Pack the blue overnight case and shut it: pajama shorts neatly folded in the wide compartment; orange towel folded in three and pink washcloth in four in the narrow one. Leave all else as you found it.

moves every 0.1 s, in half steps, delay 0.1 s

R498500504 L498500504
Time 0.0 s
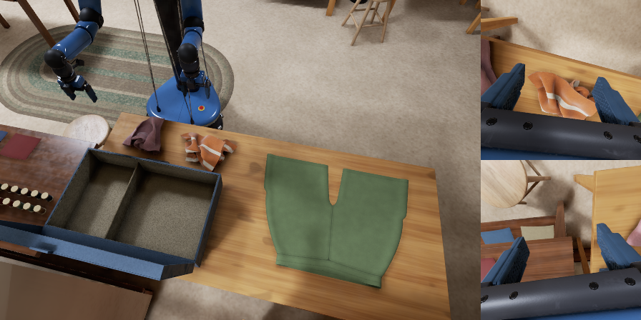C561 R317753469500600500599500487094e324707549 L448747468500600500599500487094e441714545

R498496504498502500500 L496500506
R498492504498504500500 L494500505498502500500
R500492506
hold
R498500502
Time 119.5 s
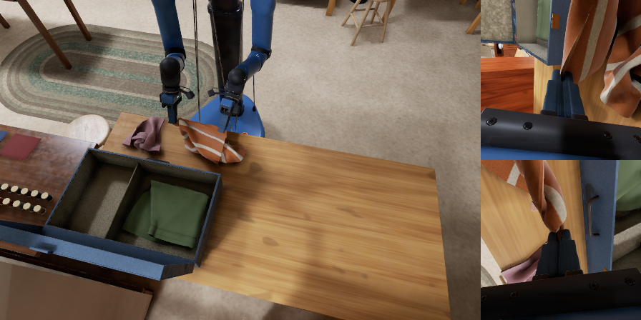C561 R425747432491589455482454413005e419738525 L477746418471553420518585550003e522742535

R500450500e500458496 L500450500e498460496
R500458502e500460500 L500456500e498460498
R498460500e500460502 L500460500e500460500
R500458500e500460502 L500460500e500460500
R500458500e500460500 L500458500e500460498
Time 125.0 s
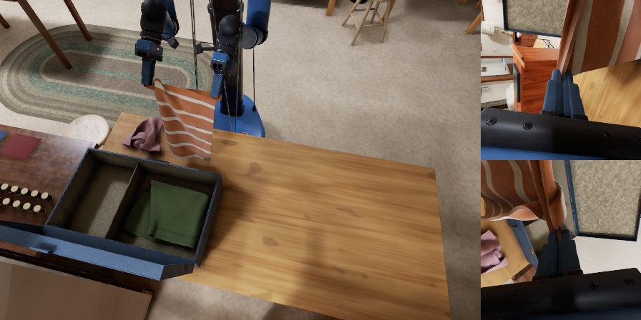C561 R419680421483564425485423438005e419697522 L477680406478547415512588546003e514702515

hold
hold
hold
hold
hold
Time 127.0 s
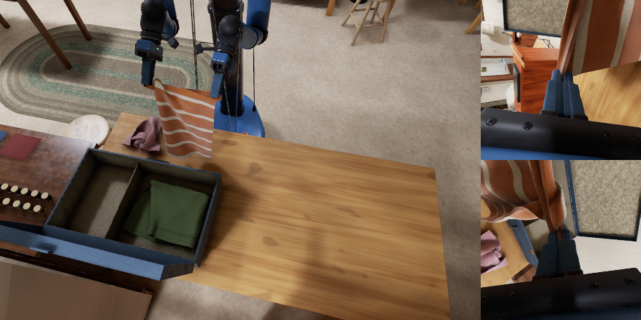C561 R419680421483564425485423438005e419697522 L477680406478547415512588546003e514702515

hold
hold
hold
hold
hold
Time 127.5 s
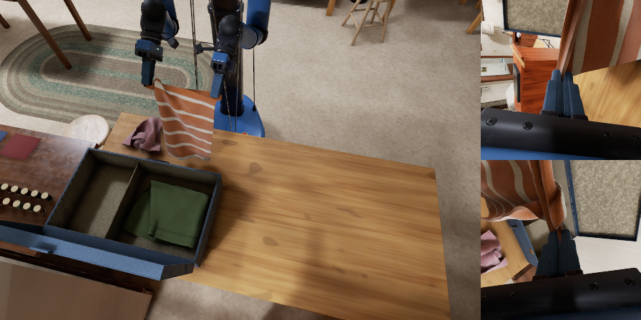C561 R419680421483564425485423438005e419697522 L477680406478547415512588546003e514702515

hold
B501501500
B501505500
B501511500
R496502502 B501518500
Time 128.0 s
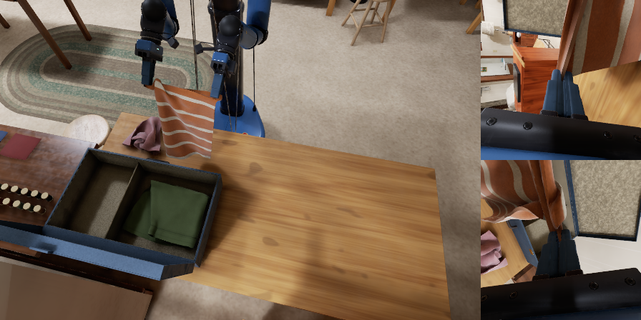C561 R419680420483564425484423438005e420697521 L477680406478547415512588546003e515702514

B502525500
B502532500
B503539499
B504544499
B504548500
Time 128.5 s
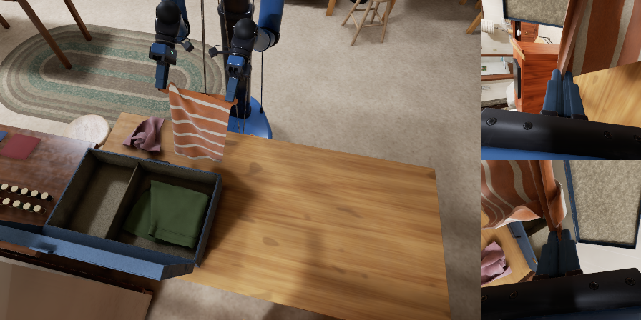C561 R434680416483564425484423438005e434697517 L492680402478547415512588546003e529702510

B504552500
B504555499
B504558499
B505560500
B505562500
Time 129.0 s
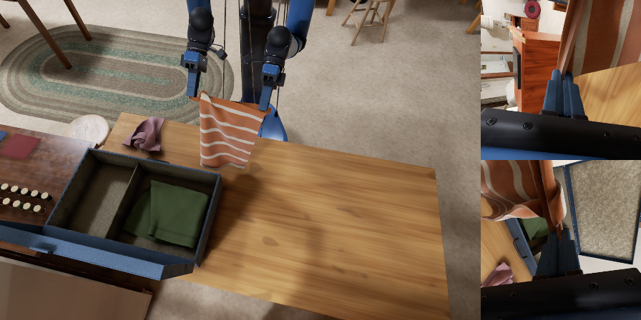C561 R461680407483564425484423438005e462697508 L519680392477547415512588546003e556702500

L510502497 B505562499
B504561499
B505559500
B504556500
B504553499
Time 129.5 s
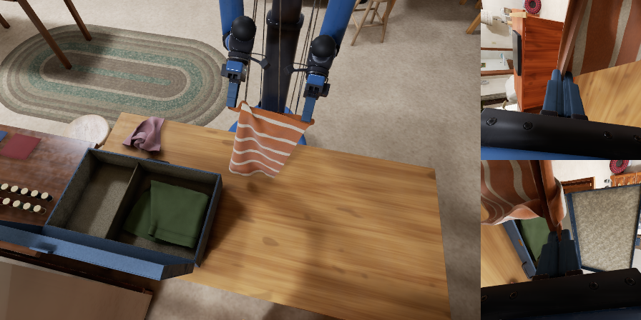C561 R494680396483564425484423438005e494697497 L552680381477547415512588546003e588702490

B504550499
B504545500
B503540500
B503534500
B502528500
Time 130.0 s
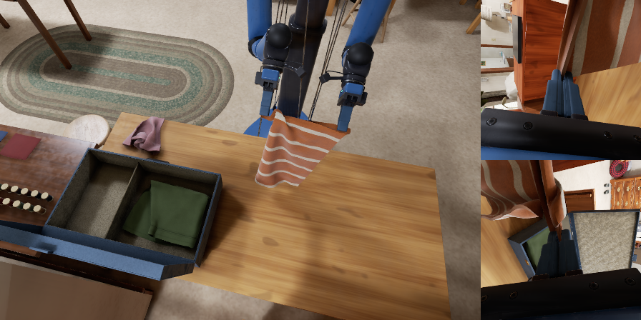C561 R519680388482564425484423438005e519697489 L577680373477547415512588546003e613702481

B501521500
B501514499
B501507500
hold
hold
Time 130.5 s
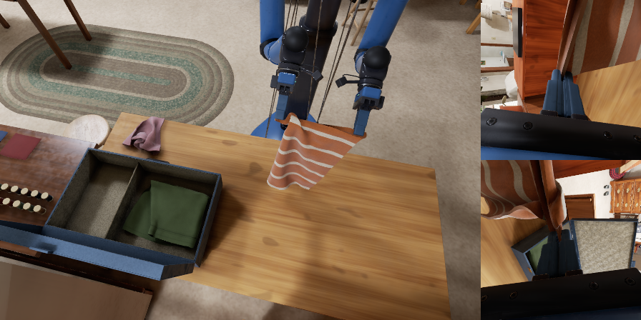C561 R529680385482564425484423438005e529697486 L587680370477547415512588546003e623702478

hold
hold
hold
R504498500500500500500 L504500500500500500500
hold
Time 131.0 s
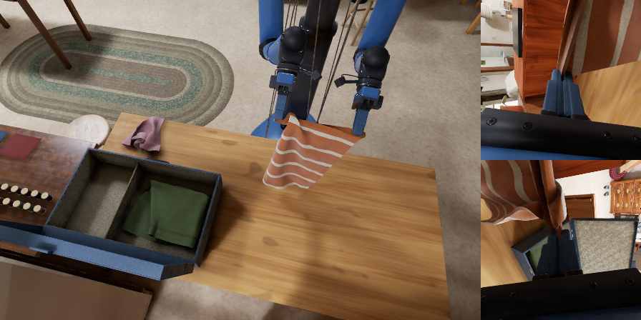C561 R528680385483564425484423438005e529697486 L586680370477547415512588546003e623702478

R496500502
hold
L502500500
hold
hold
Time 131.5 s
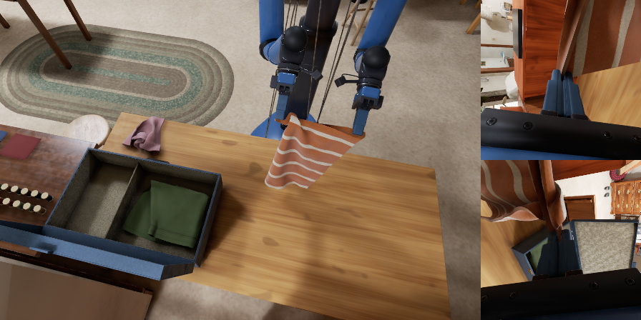C561 R528680384483564425484423438005e529697485 L585680370476547415512588545003e623702478

hold
hold
hold
hold
hold
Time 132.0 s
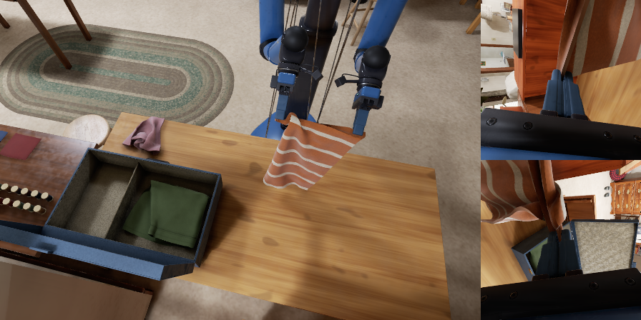C561 R529680384483564425484423438005e529697485 L586680370476547415512588545003e623702478

hold
hold
hold
hold
hold
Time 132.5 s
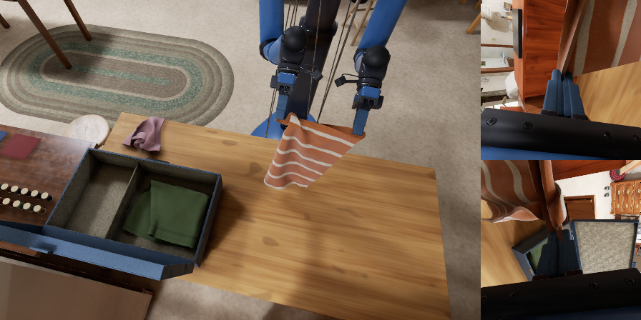C561 R529680384483564425484423438005e529697485 L585680370476547415512588545003e623702478

hold
hold
hold
hold
hold
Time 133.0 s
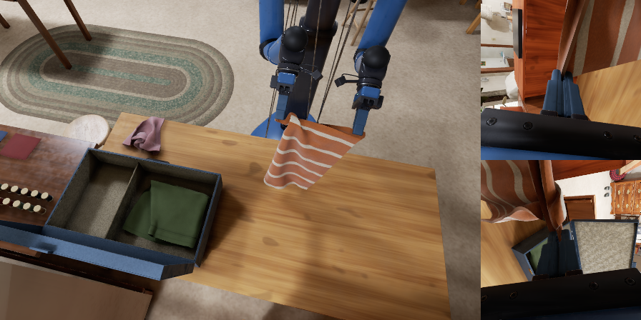C561 R529680384483564425484423438005e529697485 L585680370476547415512588545003e623702478

hold
hold
hold
hold
hold
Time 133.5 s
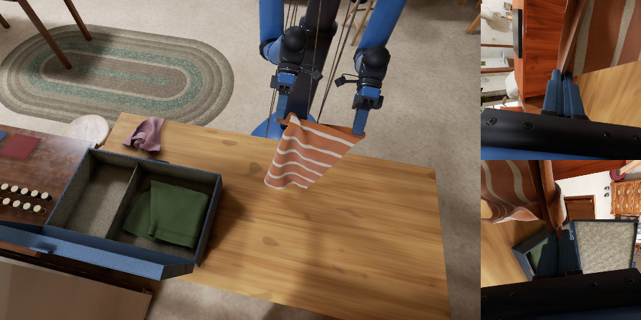C561 R529680384483564425484423438005e529697485 L585680370476547415512588545003e623702478

hold
hold
hold
hold
hold
R495500494502502502500 L501500490502498500500
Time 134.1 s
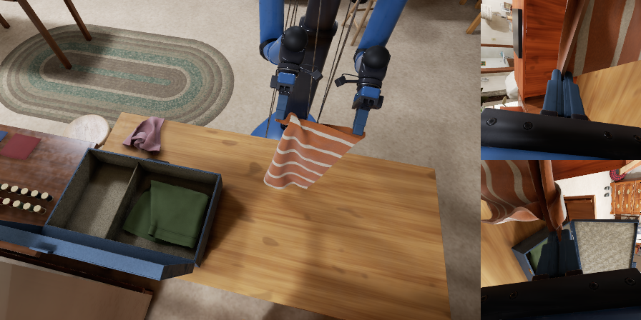C561 R529680384483564425484423438005e529697485 L585680370476547415512588545003e623702478

R491498483508504501500 L497498482504498498500
R488498473512504501500 L492498471504498498500
R487498463516504501500 L489498463506498496500
R485498457520504500500 L487498457508498497500
R484496455522506500500 L486496455510498497500
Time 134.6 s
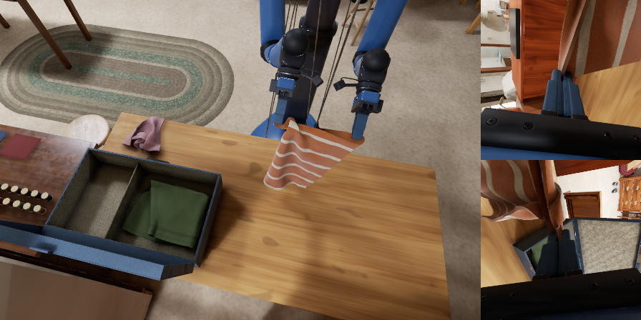C561 R527679379481570431483429432005e529693476 L583679364477550417513587548003e620700471

R484496455524506500500 L486496455510498497500
R485496457524504500500 L485498457510498497500
R487498459524504500500 L485498459510498497500
R487498461526504498500 L487498459510498497500
R487498463528502498500 L487498461510498497500
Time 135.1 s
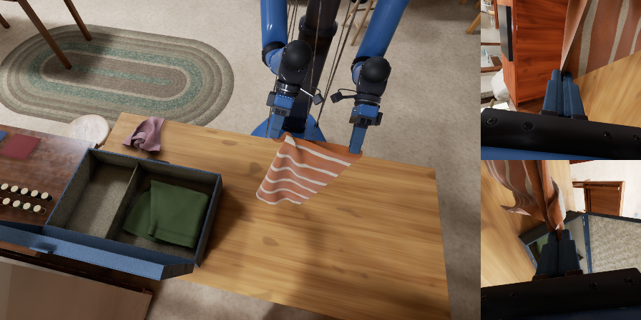C561 R523678366479583448480444420005e529681458 L579678352480558421514581556003e614695456

R487500463530502498500 L487498463510500497500
R487500463530502496500 L487498465512500497500
R489498465530502496500 L489498465512500497500
R489498467530502496500 L489500465512500497500
R488498469530502496500 L488500469512500497500
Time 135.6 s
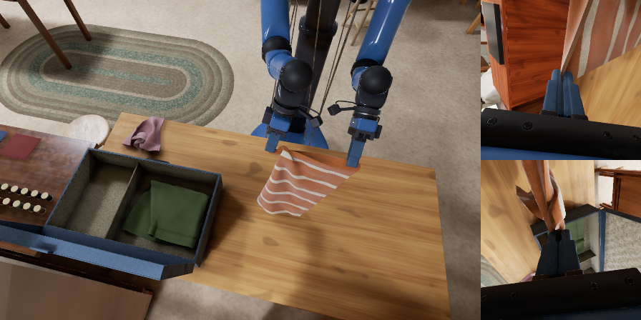C561 R520678356479594473477469408005e528663441 L576678342482567428516574565003e610687443

R490498473526500496500 L490498473510500497500
R492498477522500498500 L492500477508500499500
R493498483518500497500 L495500484508500499500
R495496490512500497500 L497498490
R498498498506500498500 L498498496502500498500
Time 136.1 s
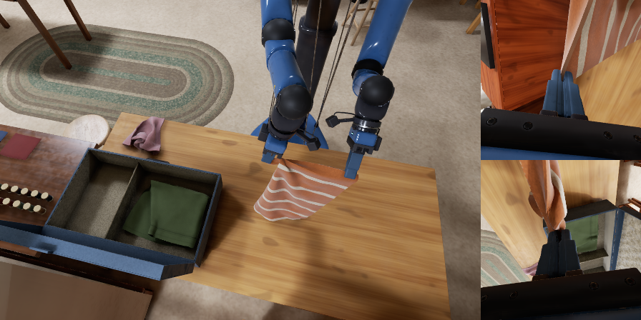C561 R517678348481598496476491403005e526638429 L573678334483574434518568571003e607680434

R500498502
hold
hold
hold
hold
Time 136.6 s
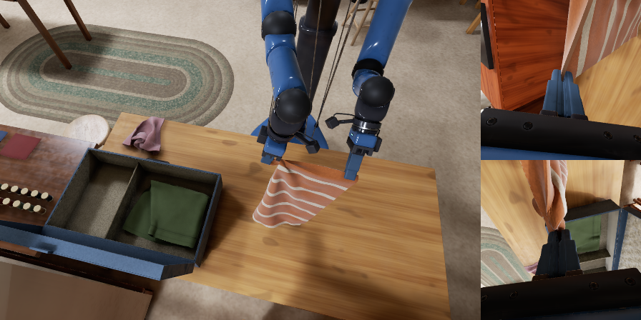C561 R517678348482598498476494403005e526633428 L573678333484574435518567572003e606679433

hold
hold
hold
hold
hold
